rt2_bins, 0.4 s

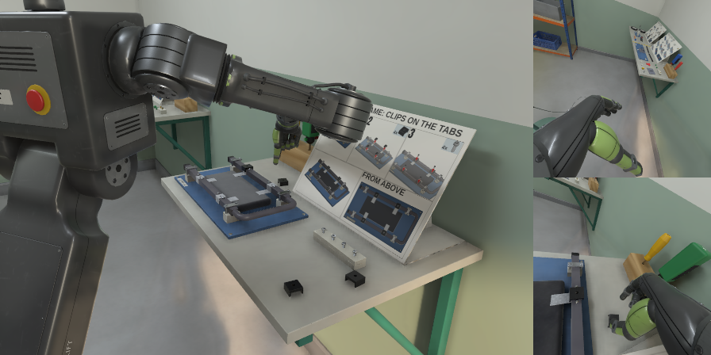R 529 -234 87, -2 15 -99, 98 20 1, 24, tips 15 19 125, 15 74 125, 6 44 74, -9 40 66, -21 39 59. L 333 481 368, 57 -50 -65, -45 -85 27, 96, tips 15 12 123, 21 -106 124, 4 -106 125, -13 -107 122, -28 -104 102. Base. Camera -515 -598 467, 87 33 -37, 36 -93 0

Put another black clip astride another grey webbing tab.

0 131 116 109 108 123 182 190 128 128 128 128 128 128 128 128 128 128 128 128 128 128 128 128 128 128 128 128 128 0 128 128 128 128 128 128 128 128 128 128 128 128 128 128 128 128 128 128
